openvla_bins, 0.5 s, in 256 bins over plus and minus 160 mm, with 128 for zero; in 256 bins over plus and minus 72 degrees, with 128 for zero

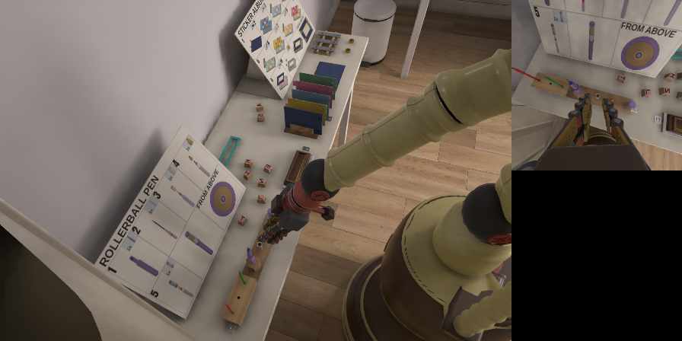R 34 159 950, -35 51 79, 7 -83 56, 22. Camera 997, -11 -55 -83

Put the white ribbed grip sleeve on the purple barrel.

116 147 160 129 129 128 42
